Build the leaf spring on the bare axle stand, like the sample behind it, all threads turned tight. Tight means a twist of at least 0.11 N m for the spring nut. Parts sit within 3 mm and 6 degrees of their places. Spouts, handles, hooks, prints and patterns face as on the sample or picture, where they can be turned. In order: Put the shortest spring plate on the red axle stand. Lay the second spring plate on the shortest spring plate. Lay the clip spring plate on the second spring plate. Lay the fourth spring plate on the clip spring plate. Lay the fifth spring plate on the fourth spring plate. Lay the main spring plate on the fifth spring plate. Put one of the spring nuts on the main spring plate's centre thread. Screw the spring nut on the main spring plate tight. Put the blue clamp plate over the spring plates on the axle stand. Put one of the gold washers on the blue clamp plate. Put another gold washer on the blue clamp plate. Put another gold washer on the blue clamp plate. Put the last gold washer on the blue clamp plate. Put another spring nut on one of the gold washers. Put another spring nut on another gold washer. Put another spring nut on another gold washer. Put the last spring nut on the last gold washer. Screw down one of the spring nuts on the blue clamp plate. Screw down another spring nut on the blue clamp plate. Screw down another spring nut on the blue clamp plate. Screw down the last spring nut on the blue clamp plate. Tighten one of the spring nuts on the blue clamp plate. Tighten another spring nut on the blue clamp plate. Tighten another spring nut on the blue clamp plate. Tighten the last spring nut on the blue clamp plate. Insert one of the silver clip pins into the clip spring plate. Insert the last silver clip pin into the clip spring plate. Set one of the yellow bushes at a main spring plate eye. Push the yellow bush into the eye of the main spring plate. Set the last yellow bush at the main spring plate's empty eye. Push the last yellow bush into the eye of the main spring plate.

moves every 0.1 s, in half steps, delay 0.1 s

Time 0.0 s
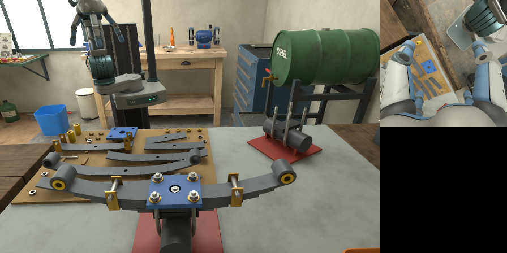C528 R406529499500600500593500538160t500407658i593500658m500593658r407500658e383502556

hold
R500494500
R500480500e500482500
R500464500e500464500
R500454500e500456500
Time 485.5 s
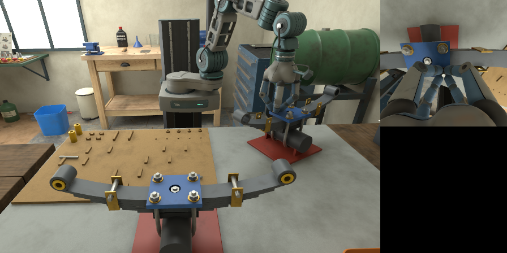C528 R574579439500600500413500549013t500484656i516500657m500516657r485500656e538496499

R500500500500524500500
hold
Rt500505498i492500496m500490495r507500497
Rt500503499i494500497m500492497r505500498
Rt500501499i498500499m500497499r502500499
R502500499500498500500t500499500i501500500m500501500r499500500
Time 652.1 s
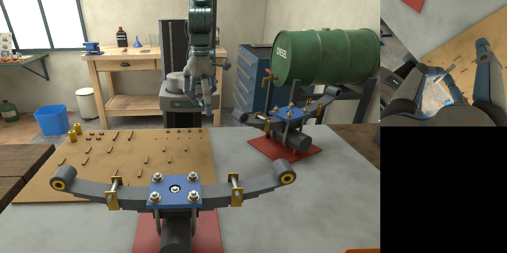C528 R510575446499600500404499474003t500489656i600500655m500511657r402500656e513489515

R608482523501494497500
R606482524501492497500
R607482526500492500500
R609484525500494500500
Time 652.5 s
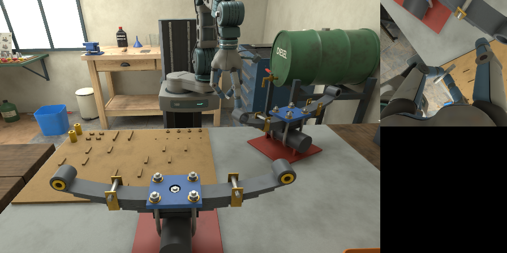C528 R536570452499600500405499468003t500489656i600500655m500511657r402500656e518489520

R609488525502494499500
R608490523501492497500
R608492523499492498500e541502493
R609492522499494498500t500515491i499500500m500471479r501500500
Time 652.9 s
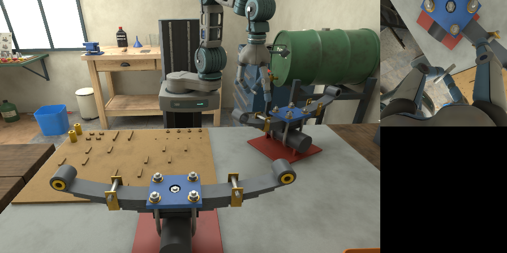C528 R557568457499600501407499464003t500489656i600500655m500511657r402500656e522489518

R611496524501494497500
R608498521501492497500
R608500521499492498500i498500501
R610502520499494498500
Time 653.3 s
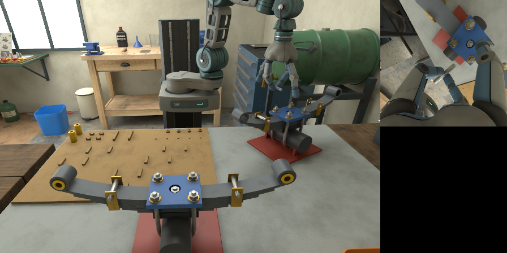C528 R581568461499600501409500459003t500488656i599500655m500511657r403500656e532490515

R607510519499494498500
R596522517499494498500
R568542513
R538554507501496497500
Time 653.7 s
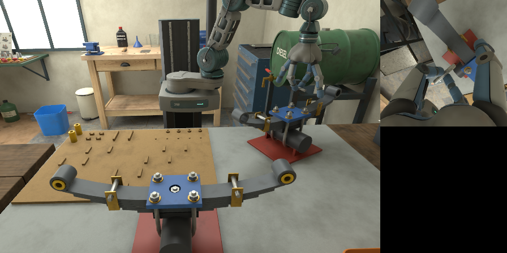C528 R603571465499600500410499456003t500488656i597500656m500511657r403500656e546494510

R513544501501498497500
R502526499
R499510498
hold
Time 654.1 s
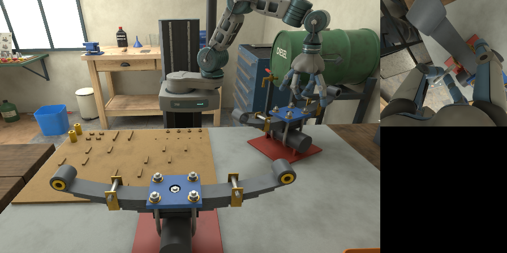C528 R606579466500600500411500455003t500488656i598500656m500511657r403500656e550497508

hold
hold
hold
R499506498
R498512497
